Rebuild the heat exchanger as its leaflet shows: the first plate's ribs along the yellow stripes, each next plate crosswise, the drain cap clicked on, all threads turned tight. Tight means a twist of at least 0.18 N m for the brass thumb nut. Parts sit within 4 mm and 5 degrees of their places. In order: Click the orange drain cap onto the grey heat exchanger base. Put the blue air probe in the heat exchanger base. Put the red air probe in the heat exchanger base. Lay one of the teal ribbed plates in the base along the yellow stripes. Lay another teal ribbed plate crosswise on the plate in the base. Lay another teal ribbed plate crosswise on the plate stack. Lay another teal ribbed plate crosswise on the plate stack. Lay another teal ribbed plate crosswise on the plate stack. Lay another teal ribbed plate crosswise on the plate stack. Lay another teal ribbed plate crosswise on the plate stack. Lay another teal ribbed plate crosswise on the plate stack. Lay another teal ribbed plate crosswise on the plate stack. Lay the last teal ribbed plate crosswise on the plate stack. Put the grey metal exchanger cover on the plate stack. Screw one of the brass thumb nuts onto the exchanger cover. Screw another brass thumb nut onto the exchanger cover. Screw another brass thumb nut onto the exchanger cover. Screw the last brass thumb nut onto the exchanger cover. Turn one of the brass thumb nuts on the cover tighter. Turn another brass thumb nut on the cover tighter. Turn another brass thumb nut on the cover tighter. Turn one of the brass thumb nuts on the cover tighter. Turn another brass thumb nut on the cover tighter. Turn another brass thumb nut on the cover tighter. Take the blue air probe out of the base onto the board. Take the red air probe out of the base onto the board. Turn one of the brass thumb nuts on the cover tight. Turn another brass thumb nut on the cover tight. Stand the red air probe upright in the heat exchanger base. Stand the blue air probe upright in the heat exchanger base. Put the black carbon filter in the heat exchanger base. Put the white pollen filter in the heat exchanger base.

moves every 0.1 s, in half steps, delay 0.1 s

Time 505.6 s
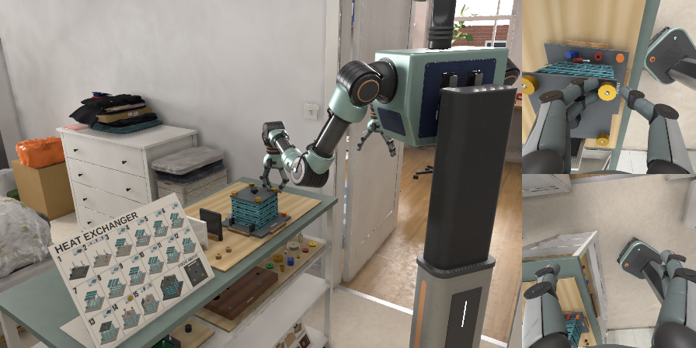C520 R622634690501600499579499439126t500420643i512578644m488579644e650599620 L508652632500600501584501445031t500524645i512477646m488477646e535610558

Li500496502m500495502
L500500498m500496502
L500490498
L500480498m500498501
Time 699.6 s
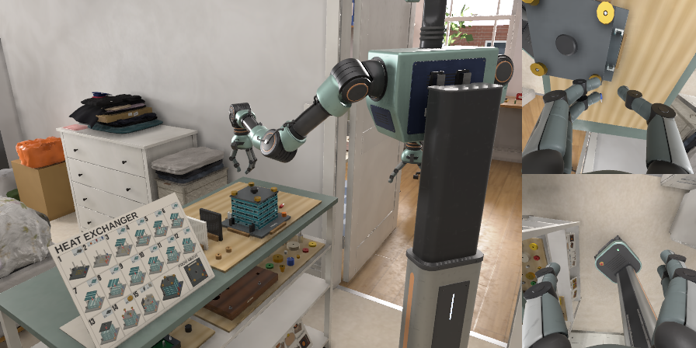C520 R652659658500600499591500458126t500420643i512578644m488579644e669619583 L478637653500600500410500543024t500521645i512480647m488480646e513594583

B553462498
B553463499
B552463499
B549466498
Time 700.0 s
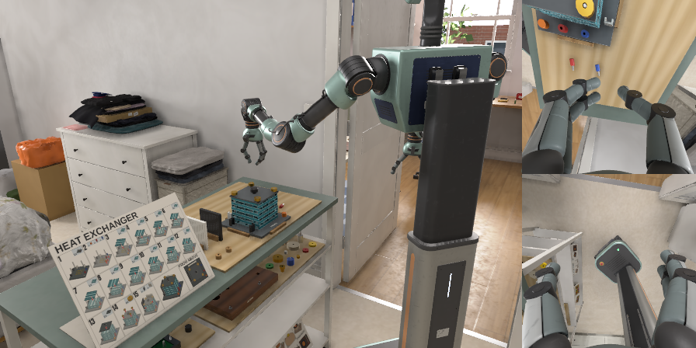C520 R662659685500600499590500457126t500420643i512578644m488579644e679619610 L489637680500600500410500544024t500521645i512480647m488480646e523594610

B546468498
B540472499
B535476499
B526482500
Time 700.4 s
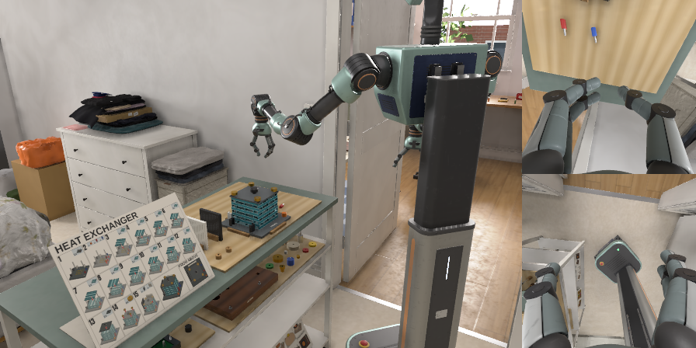C520 R671659708500600499590500457126t500420643i512578644m488579644e688619632 L498637704500600500410500544024t500521645i512480647m488480646e532594633

B517488500
B510493500
hold
hold
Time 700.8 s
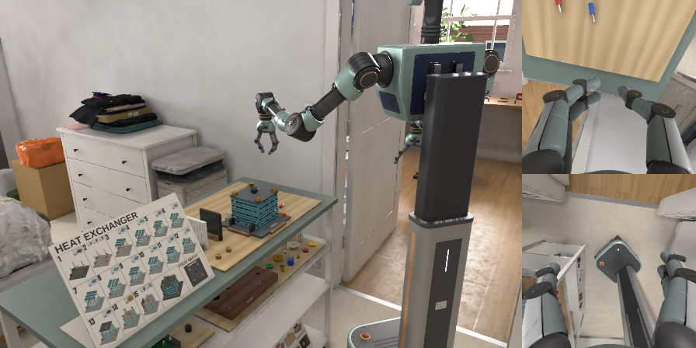C520 R675659718500600499590500457126t500420643i512578644m488579644e692619642 L502637714500600500410500544024t500521645i512480647m488480646e535594643

hold
hold
hold
hold
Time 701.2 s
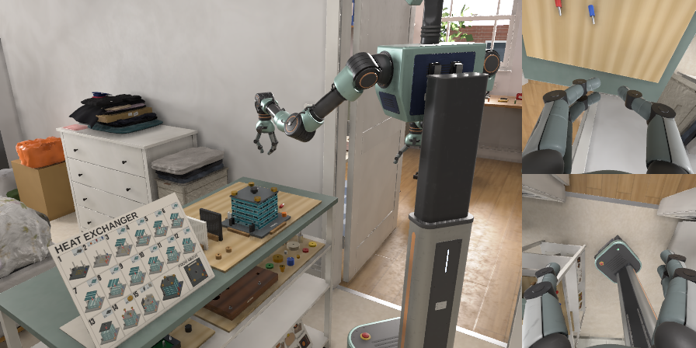C520 R675659717500600500590500457126t500420643i512578644m488579644e691619642 L501637713500600501410500544024t500521645i512480647m488480646e535594643

hold
hold
hold
hold
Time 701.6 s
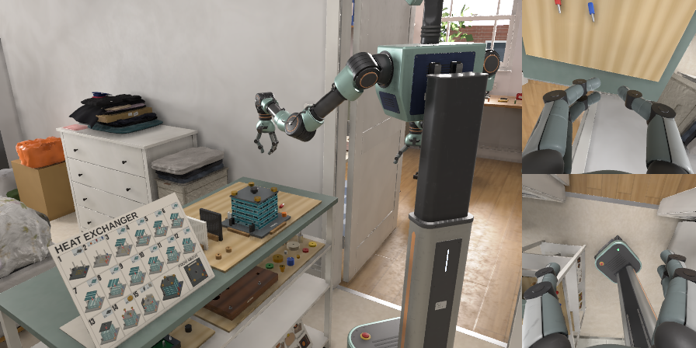C520 R675659718500600499590500457126t500420643i512578644m488579644e691619642 L501637714500600500410500544024t500521645i512480647m488480646e535594643

L510510472
L521524441
L527540416
L530552402
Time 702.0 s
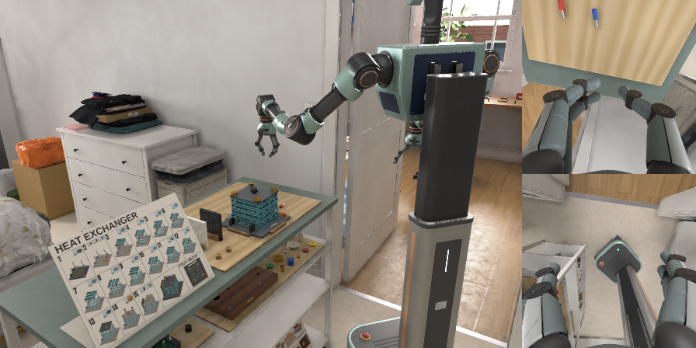C520 R675659718500600499590500457126t500420643i512578644m488579644e691619642 L503640708500600500410500544024t500521645i512480647m488480646e534596636

L531558398
L531558398
L532558403
L532562403
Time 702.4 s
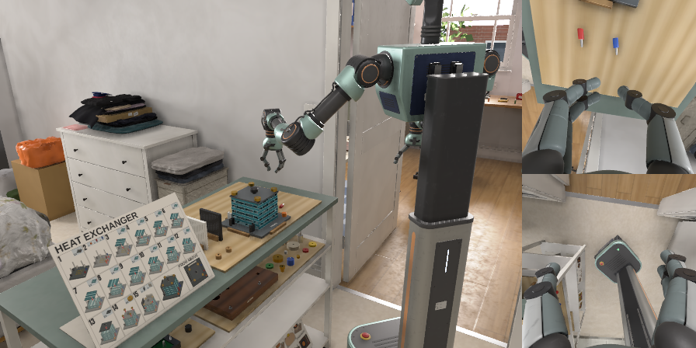C520 R675659717500600499590500457126t500420643i512578644m488579644e691619642 L509652686500600501410500544024t500521645i512480647m488480646e530596609

L529566408500502500500
L526570418
L518566445
L510556472
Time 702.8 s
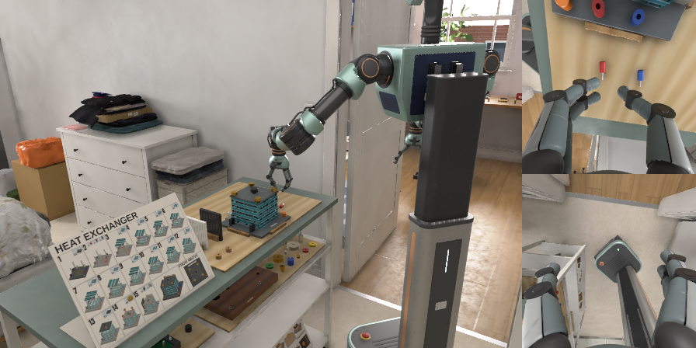C520 R675659718500600499590500457126t500420643i512578644m488579644e692619643 L515667667500600501411499545024t500521645i512480647m488480646e528590590

L504534491
L502510498
hold
hold
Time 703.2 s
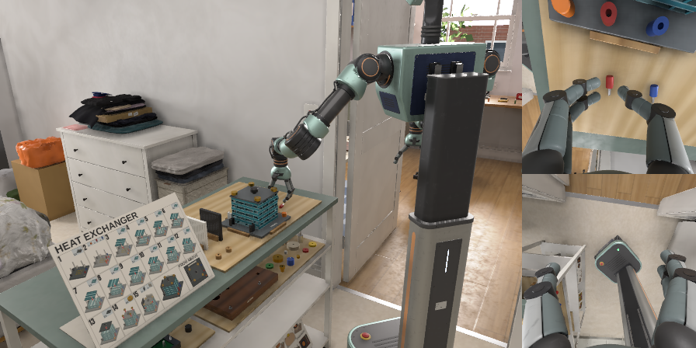C520 R675659718500600499590500457126t500420643i512578644m488579644e691619643 L516676664500600501411500545024t500521645i512480647m488480646e533594589

hold
hold
L502496498
hold
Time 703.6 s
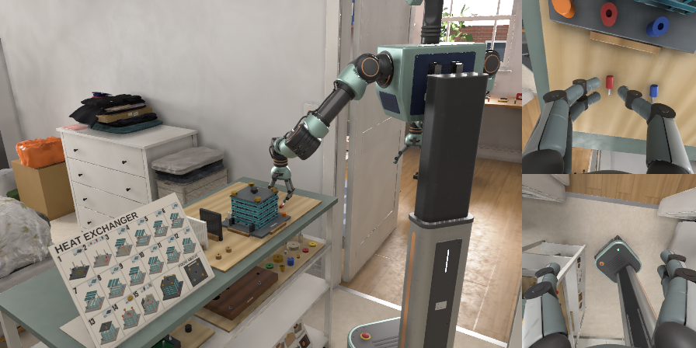C520 R675659718500600499590500457126t500420643i512578644m488579644e691619643 L516675663500600501411500545024t500521645i512480647m488480646e533593589

hold
hold
L502514500500498500500
L502532500498496500500
L502538500
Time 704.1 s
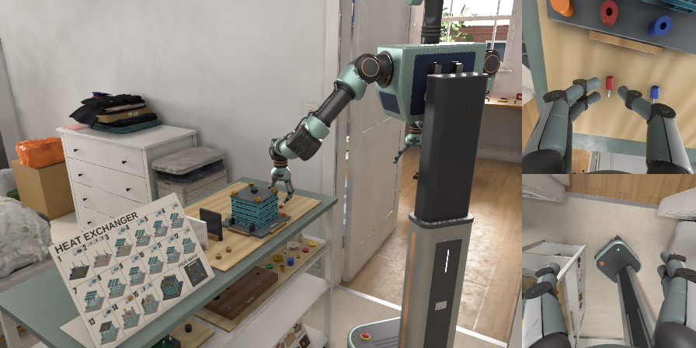C520 R675659718500600499590500457126t500420643i512578644m488579644e691619643 L516678664500600500410500544024t500521645i512480647m488480646e533594589

L502534500
L502518500
hold
hold
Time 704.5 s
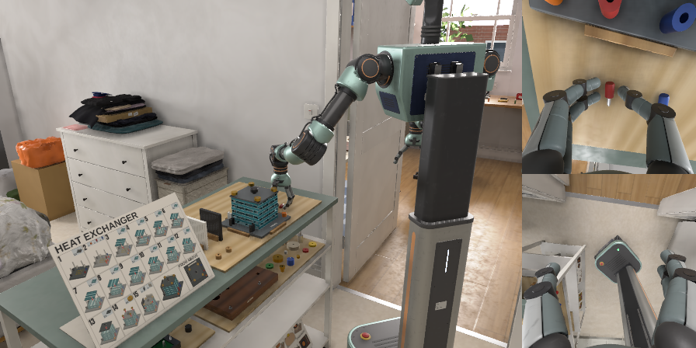C520 R675659718500600499590500457126t500420643i512578644m488579644e691619643 L516684664500600499410501543024t500521645i512480647m488480646e538600592

L502498498
Lt500496500i500504500m500504500
Li500505500
L502498498t500495500i500505500m500505500
Lt500495500i500505500m500505500
Lt500496500i500505500m500504500
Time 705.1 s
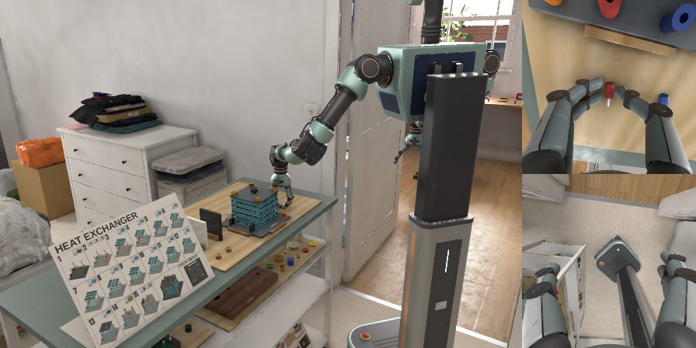C520 R675659718500600499590500457126t500420643i512578644m488579644e691619643 L516684664500600500410500543016t500517645i512484647m488484646e538600592

Lt500495500i500505500m500505500
Lt500501500i500506500m500501500
Lt500497499i500503499m500502499
Lt500494497i500504497m500504498
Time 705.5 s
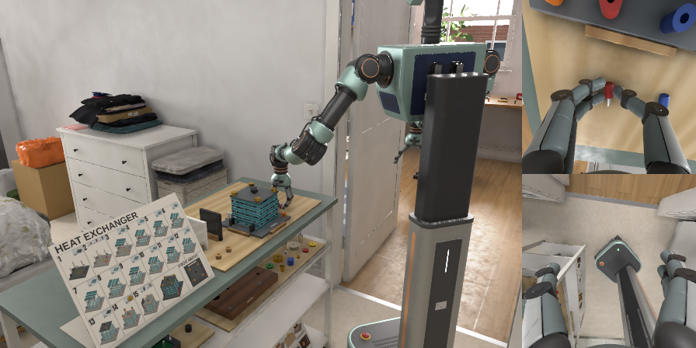C520 R675659718500600499590500457126t500420643i512578644m488579644e691619643 L516684664500600500410501543010t500515646i512487648m488487647e538600592

L500500500i500503498
Lt500495498m500503499
Lt500496499
L502498498
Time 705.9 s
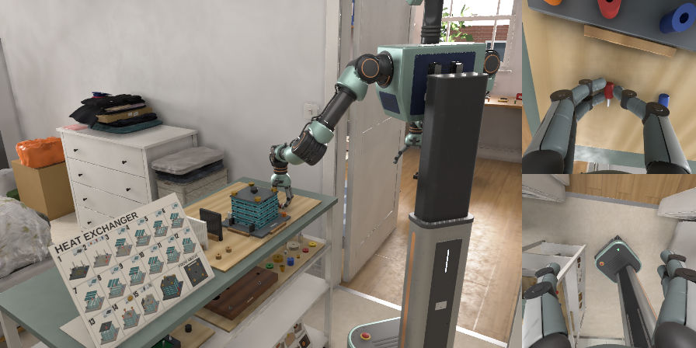C520 R675659718500600499590500457126t500420643i512578644m488579644e691619643 L516684664500600499410501543009t500514645i512488647m488487646e538600592

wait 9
L502500498
hold
hold
L502486498t500495498i500505499m500504499
L504468501t500494498
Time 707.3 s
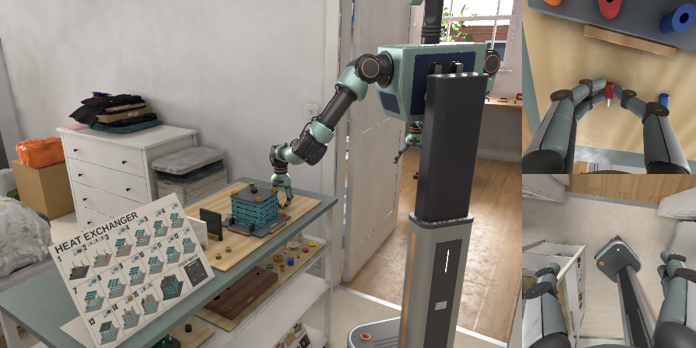C520 R675659718500600499590500457126t500420643i512578644m488579644e691619643 L516684664500600500410500543009t500514645i512488647m488487646e538600592

L511450505500510500500t500495498
L525440510500520500500i500504498m500503499
L539434519502532500500t500496499
L550434525500540500500
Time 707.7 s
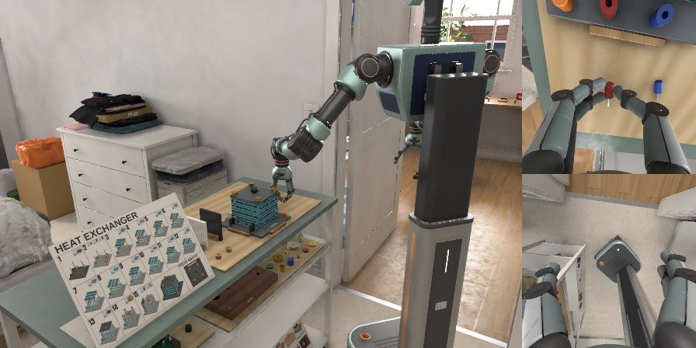C520 R675659718500600499590500457126t500420643i512578644m488579644e691619643 L518675665500600500413500550009t500514645i512488647m488487647e534596590

L557432529500544500500
L556436527500542500500t500495498
L548444523500536500500i500503499
L537456518500526500500
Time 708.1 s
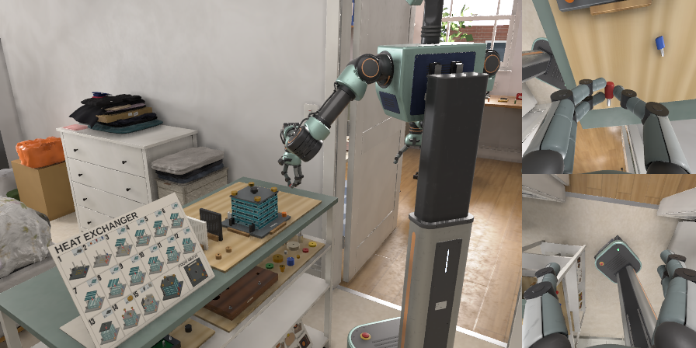C520 R675659718500600499590500457126t500420643i512578644m488579644e691619643 L529661671500600500433500574009t500514646i512488647m488487647e535596592

L522474511500514500500
L508490502
hold
hold
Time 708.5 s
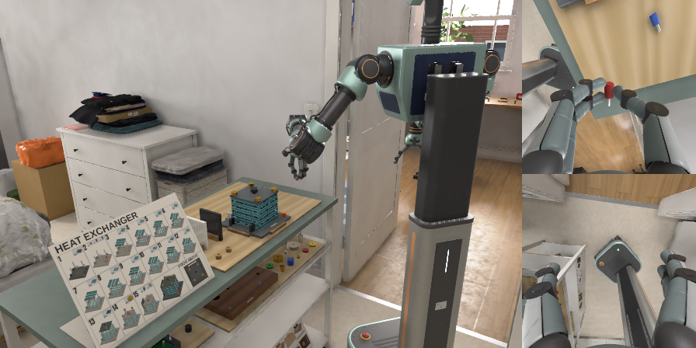C520 R675659718500600499590500457126t500420643i512578644m488579644e691619643 L534655674500600500443500582009t500514645i512488647m488487647e537599594

L501500494498494508500
L500500492494490517500
L498502489490488525500
L495504487488488526500
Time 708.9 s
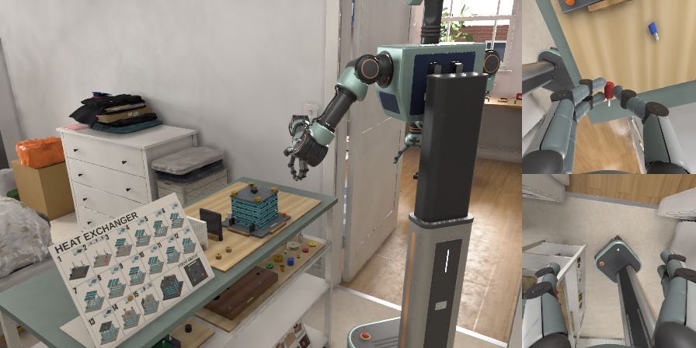C520 R675659718500600499590500457126t500420643i512578644m488579644e691619643 L533655673492600497439497579009t500514645i512488647m488487647e540602595

L493504484486486528500
L494504482484486527500
L492506482481488529500i500504499
L490506479479488530500
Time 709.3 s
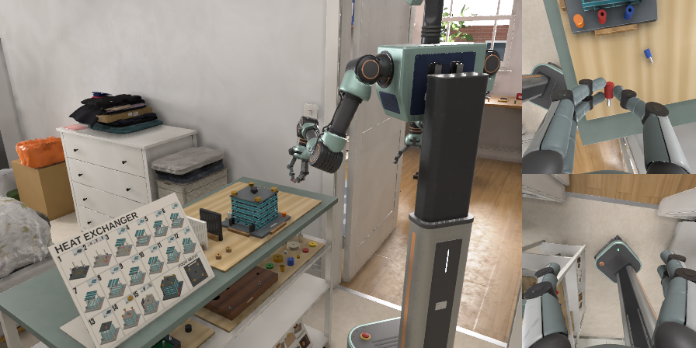C520 R675659718500600499590500457126t500420643i512578644m488579644e691619643 L531656669473595484432493573009t500514645i512488647m488487647e554611599

L490506479477488532500
L488506479474490533500t500495498i500505498m500504499
L487508477472492533500t500494498
L487508475471494530500
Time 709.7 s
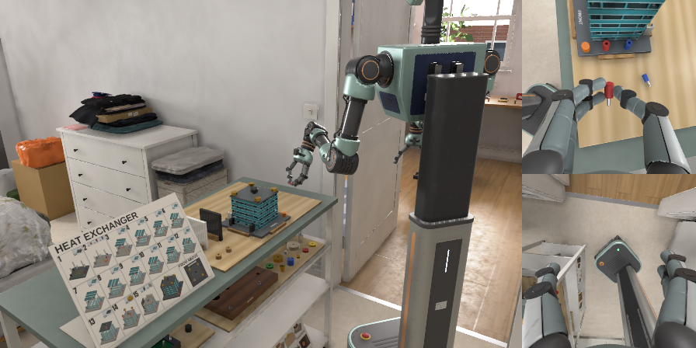C520 R675659718500600499590500457126t500420643i512578644m488579644e691619643 L528658665454582465429490569009t500514645i512488647m488487647e569617607

L487508475471498528500t500495498
L485510474469498530500t500496499i500503499m500503499
L483510474469500528500
L483510474469502528500
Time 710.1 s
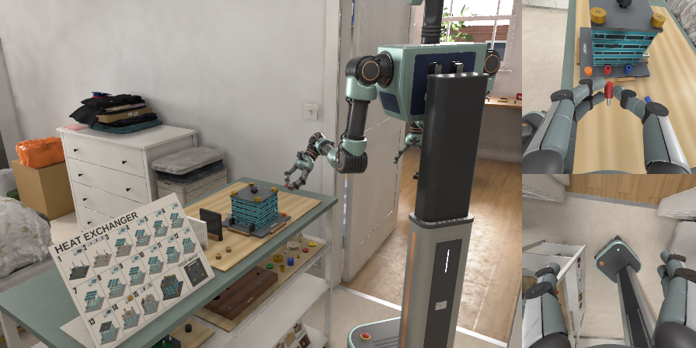C520 R675659718500600499590500457126t500420643i512578644m488579644e691619642 L525660659440560447429490570009t500514646i512488647m488487647e579619612

L483510474470504526500
L483510474470506524500
L481510473472508523500
L479510475473510521500
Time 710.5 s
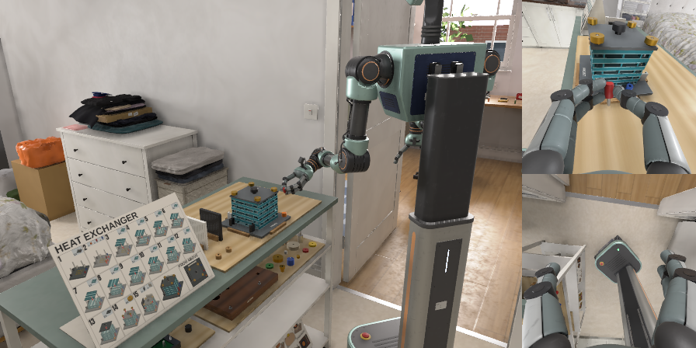C520 R675659718500600499590500457126t500420643i512578644m488579644e691619642 L521662653429535439433494574009t500514646i512488647m488487647e582619615

L479508475475510519500
L478508477477510520500
L478508479480510516500
L478508479483510513500
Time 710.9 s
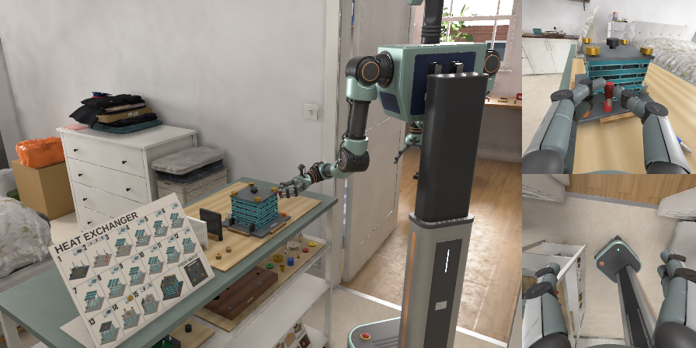C520 R675659718500600499590500457126t500420643i512578644m488579644e691619642 L515664649421512440439499580009t500514646i512488647m488487647e581619616

L480508481490506508500
L483510484
L485510486
L488512489
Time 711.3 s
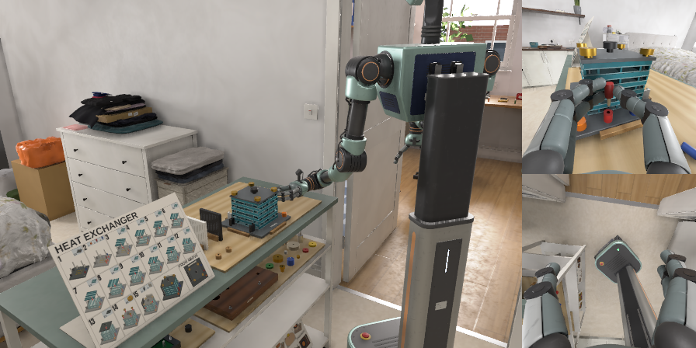C520 R675659718500600499590500457126t500420643i512578644m488579644e691619643 L511666645418504442442501582009t500514646i512488647m488487647e579619616

L492514492
L495514495
L499514496
L501510496
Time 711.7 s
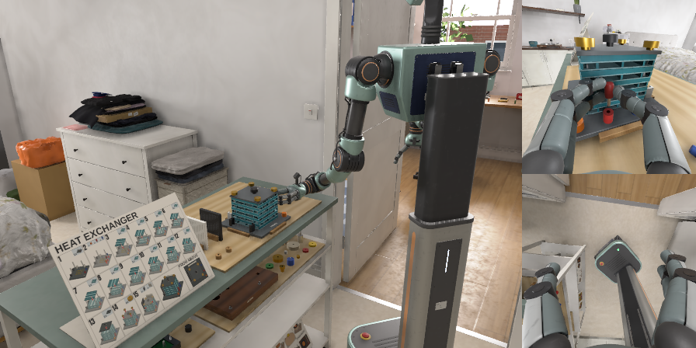C520 R675659718500600499590500457126t500420643i512578644m488579644e691619643 L509669644418505442442501582009t500514646i512488647m488487647e577619617

L500506498
hold
L502498498
hold
hold
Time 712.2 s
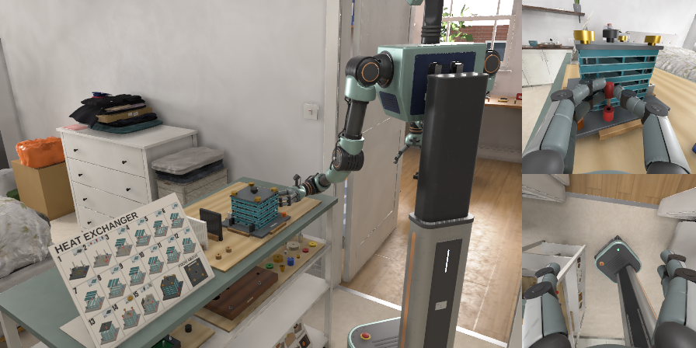C520 R675659718500600499590500457126t500420643i512578644m488579644e691619643 L509670644419505442442501582009t500514646i512488647m488487647e577619618

hold
L502502500
L502506500
L502506500
L500506498
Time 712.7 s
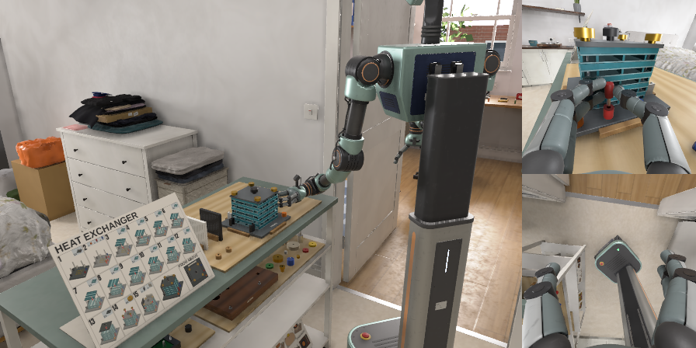C520 R675659718500600499590500457126t500420643i512578644m488579644e691619643 L509671644419505442442501582009t500514646i512488647m488487647e577619619

L500506498
L500506498
L502506498
L502504498
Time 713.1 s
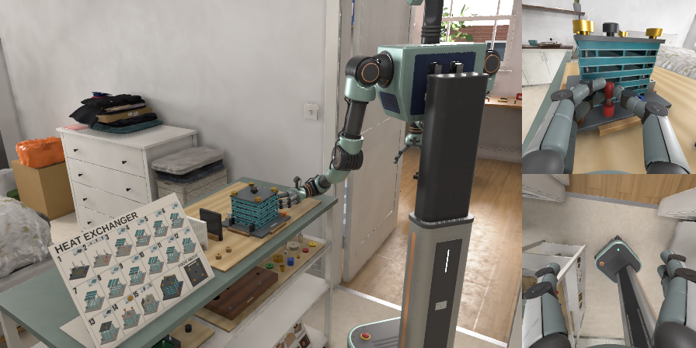C520 R675659718500600499590500457126t500420643i512578644m488579644e691619643 L509673644418505442442501582009t500514646i512488647m488487647e577619620

L500504498
L500502498
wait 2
L500500498t500498499i500501499m500502499
L500502498t500501500i500501500m500501500
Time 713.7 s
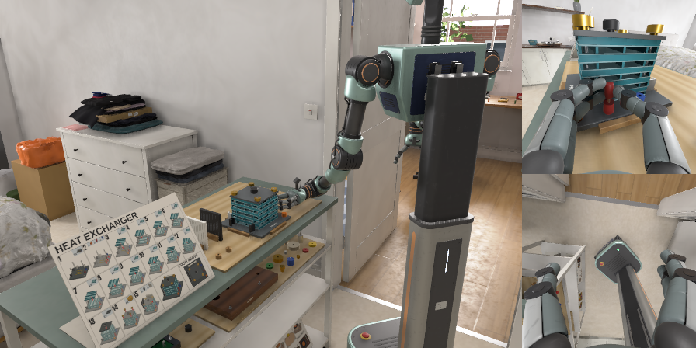C520 R675659718500600499590500457126t500420643i512578644m488579644e691619642 L509674644418505442442501582009t500514646i512488647m488487647e577618621

Lt500502500i500499500m500498500
Lt500503500i500497500m500497500
L502498498t500503500i500496500m500495500
Lt500506500i500493500m500494500
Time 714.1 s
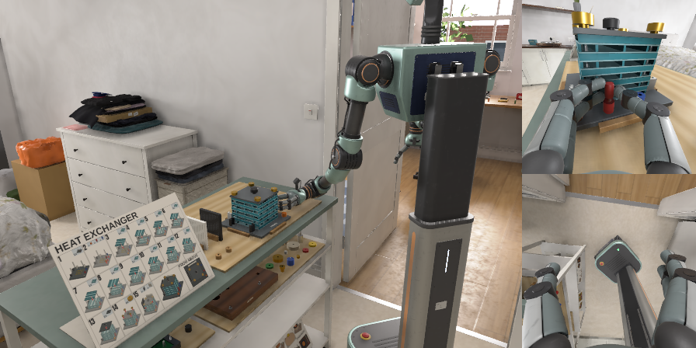C520 R675659718500600499590500457126t500420643i512578644m488579644e691619642 L509675644419505442442501582013t500516646i512486647m488486647e577618622

hold
Lt500503500
Li500499500
hold
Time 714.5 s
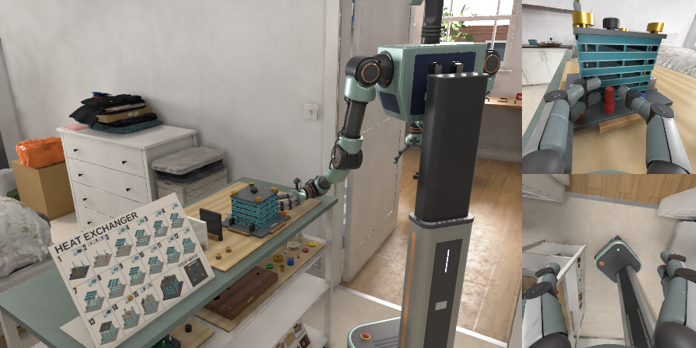C520 R675659718500600499590500457126t500420643i512578644m488579644e691619642 L509675644419505442442501582024t500521646i512480647m488480647e577618622

hold
L506498501
L509496504
L511496506
L513496507
L517496508
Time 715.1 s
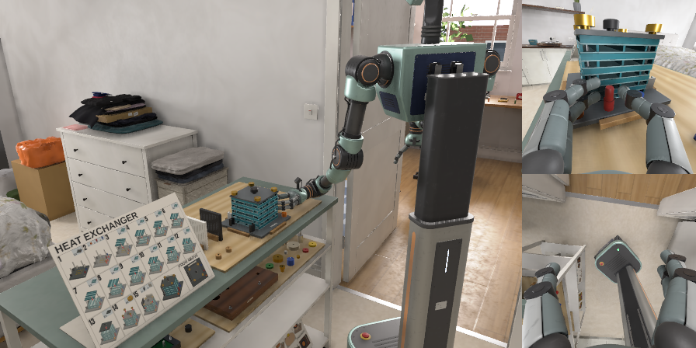C520 R675659718500600499590500457126t500420643i512578644m488579644e691619643 L511674645418505442442501582024t500521646i512480647m488480647e578618623

L518496510
L518496512502498498500
L519494515505496497500
L518492518510492494500
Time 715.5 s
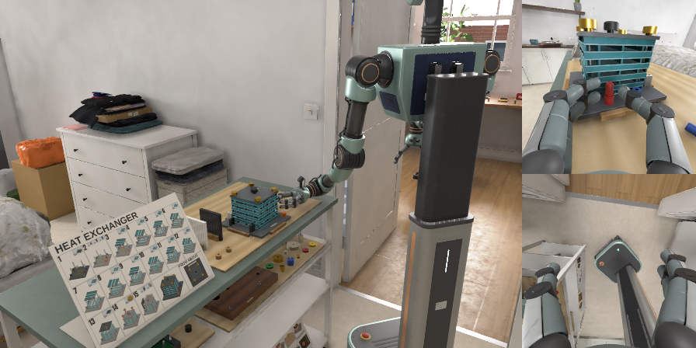C520 R675659718500600499590500457126t500420643i512578644m488579644e691619643 L514674647419506442442501581024t500521646i512480647m488480647e580618624

L516492522515488489500
L511492525520486486500
L507490526522484484500
L500490527522484484500
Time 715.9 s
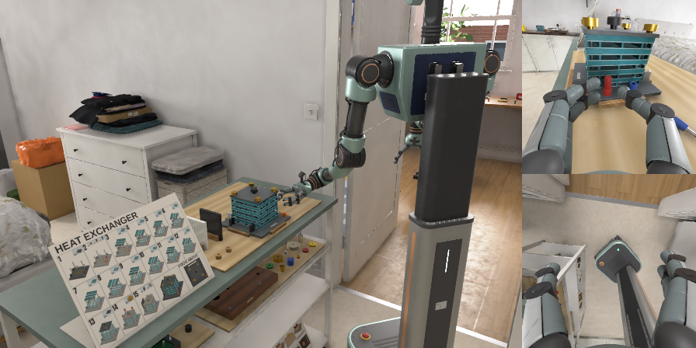C520 R675659718500600499590500457126t500420643i512578644m488579644e691619643 L518673652425518437435497576024t500521646i512480647m488480647e580618626

L495488530526482483500
L492488529528482484500
L490490528531484482500
L488490528531484482500
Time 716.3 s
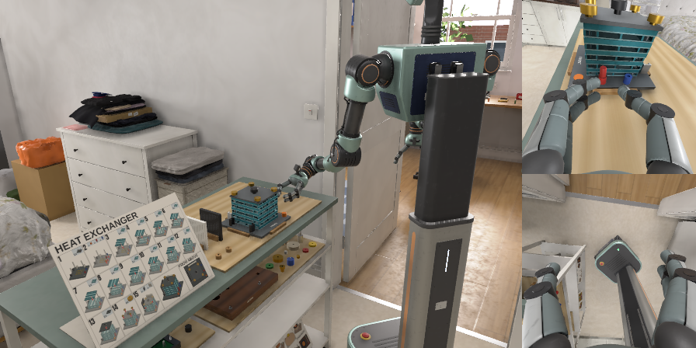C520 R675659718500600499590500457126t500420643i512578644m488579644e691619642 L517671659437539433425492566024t500521646i512480647m488480647e576618628

L488490528533484481500
L484492527535484481500
L481494522537484482500
L479498520537486482500
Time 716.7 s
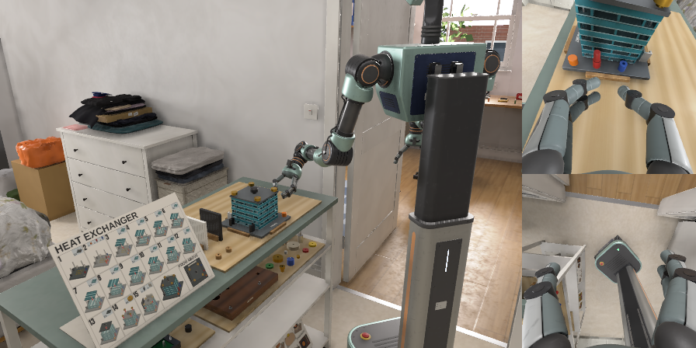C520 R675659718500600499590500457126t500420643i512578644m488579644e691619642 L514670666452563439417488554024t500521646i512480647m488480647e567616627

L478502518535488481500
L476502515535488481500
L475502513537488482500
L475504511535488481500
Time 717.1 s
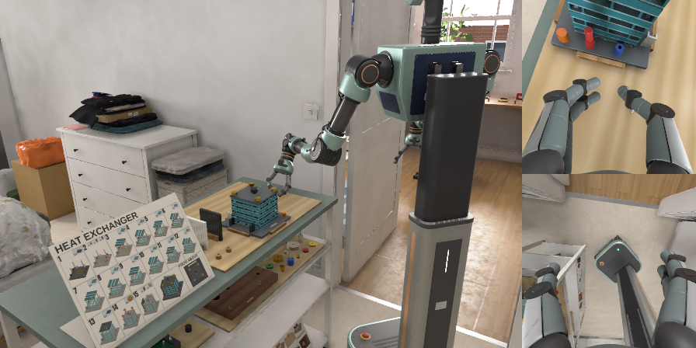C520 R675659718500600499590500457126t500420643i512578644m488579644e691619642 L510671670467583455410487543024t500521646i512480647m488480647e555613622

L478506507533490481500
L480506508533492481500
L480504508531494480500
L482502508529494482500
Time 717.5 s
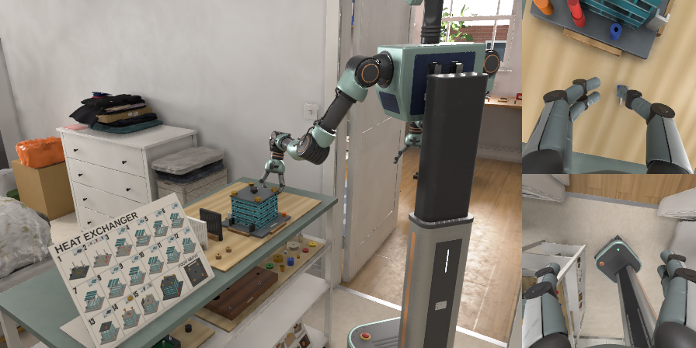C520 R675659718500600499590500457126t500420643i512578644m488579644e691619642 L504673673482595476406491532024t500521646i512480647m488480647e543607614

L484504507526494483500
L487504505524494485500
L489502504519496488500
L490500506512498490500
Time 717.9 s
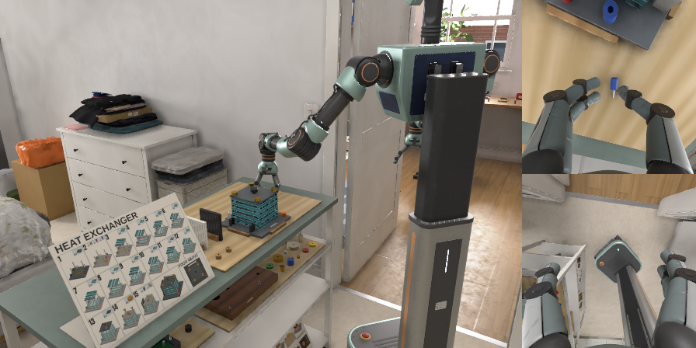C520 R675659718500600499590500457126t500420643i512578644m488579644e691619643 L501675675496600494404497527024t500521646i512480647m488480647e535600607

L493500505
L498500502502500498500
L500498500502500500500
hold
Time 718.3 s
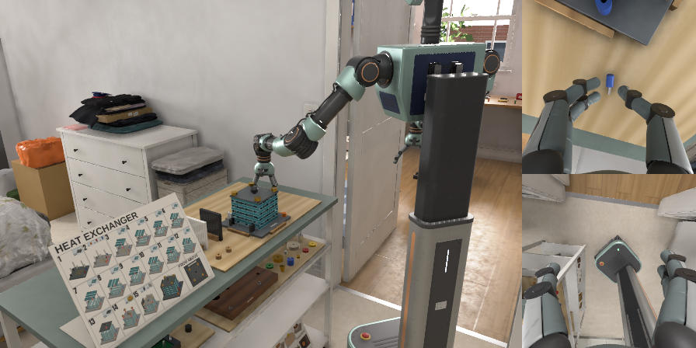C520 R675659718500600499590500457126t500420643i512578644m488579644e692619643 L499675677500600500403500526024t500521646i512480647m488480647e533599607

hold
L500516498
L500534498
L502538498
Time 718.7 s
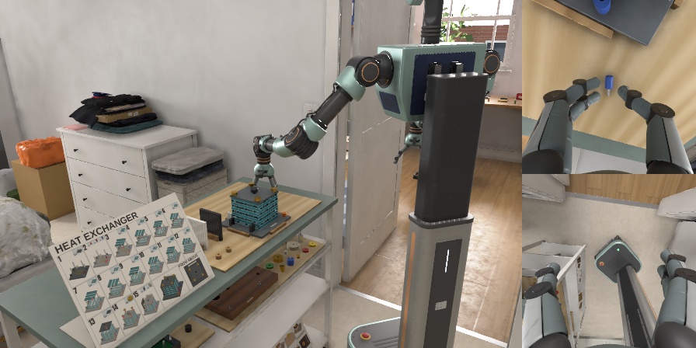C520 R675659718500600499590500457126t500420643i512578644m488579644e691619643 L498678677500600500403500526024t500521646i512480647m488480647e533599607

L500532500
L502518498
hold
hold
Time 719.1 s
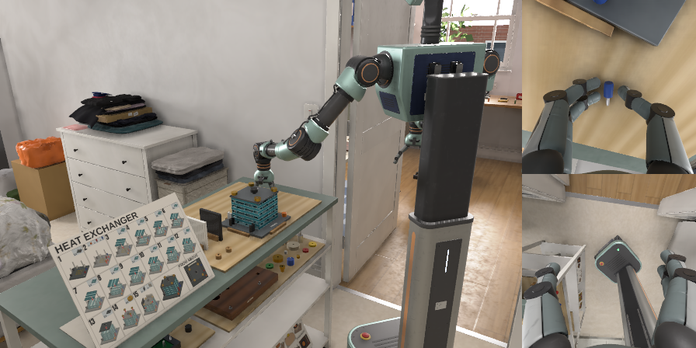C520 R675659718500600499590500457126t500420643i512578644m488579644e691619643 L498684677500600500403500526024t500521646i512480647m488480647e536602611

hold
hold
Lt500494500i500506500m500506500
L502498498
Lt500494500i500506500m500506500
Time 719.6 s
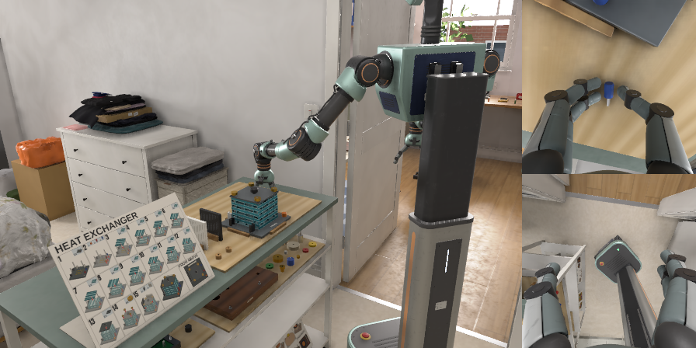C520 R675659718500600499590500457126t500420643i512578644m488579644e691619642 L498684677500600500403500526019t500519646i512482647m488482647e536602610

Lt500494499i500507499m500506499
Lt500494500i500507500m500506500
Lt500499500i500503500m500501500
Lt500496498i500503499m500502499
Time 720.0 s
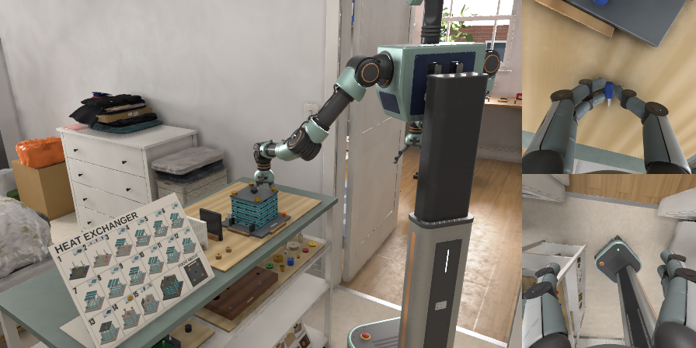C520 R675659718500600499590500457126t500420643i512578644m488579644e691619642 L498684677500600500403500526010t500514647i512487648m488487647e536602610

Lt500493496i500504497m500504497
L500500500t500493497m500504498
Lt500493498i500506498m500505499
Lm500506499
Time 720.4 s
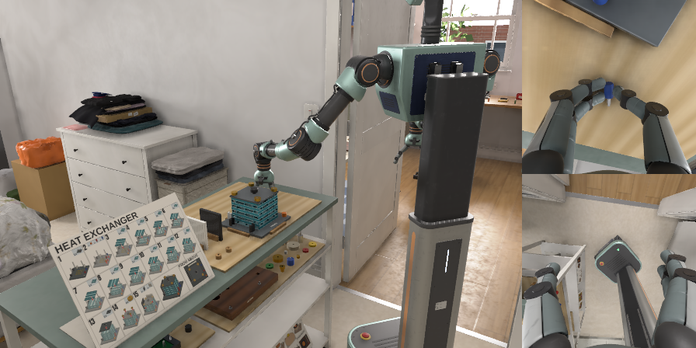C520 R675659718500600499590500457126t500420643i512578644m488579644e691619642 L498684677500600500403500526009t500513645i512487647m488487646e536602611

hold
hold
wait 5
L502492498
L502476498
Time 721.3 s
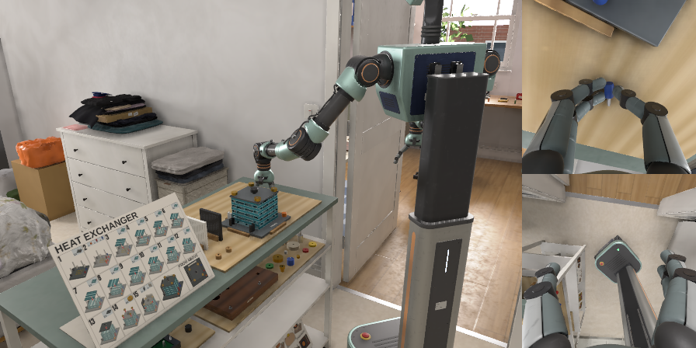C520 R675659718500600499590500457126t500420643i512578644m488579644e691619643 L498684677500600500403500526009t500513646i512487647m488488647e536602611

L502462498
L502456498
L503464497
L502480498
